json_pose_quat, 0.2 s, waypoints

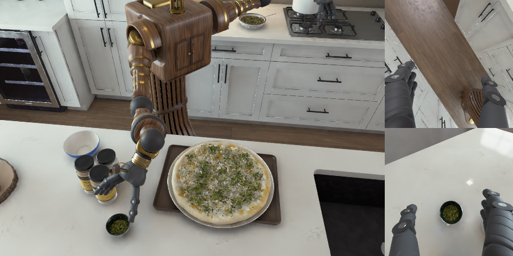R 691 -712 156, 15 -75 -64, -98 -20 1, 126, tips 0 -75 145, 23 74 147, 0 74 147, -23 74 147. L 456 692 293, 40 -3 -92, 13 -99 9, 126, tips 0 76 145, 23 -74 147, 0 -74 147, -23 -74 147. Camera 1244 -830 979, -57 44 -69, 61 79 -1
{"right": {"position": [0.691, -0.712, 0.156], "rotation": [0.270, 0.703, -0.571, 0.326], "gripper": 0.126, "thumb": [0.000, -0.075, 0.145], "index": [0.023, 0.074, 0.147], "middle": [0.000, 0.074, 0.147], "ring": [-0.023, 0.074, 0.147]}, "left": {"position": [0.456, 0.692, 0.293], "rotation": [0.030, 0.976, 0.075, 0.201], "gripper": 0.126, "thumb": [0.000, 0.076, 0.145], "index": [0.023, -0.074, 0.147], "middle": [0.000, -0.074, 0.147], "ring": [-0.023, -0.074, 0.147]}}

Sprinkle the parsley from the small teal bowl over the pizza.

{"right": {"position": [0.690, -0.713, 0.154], "rotation": [0.273, 0.690, -0.588, 0.320]}}
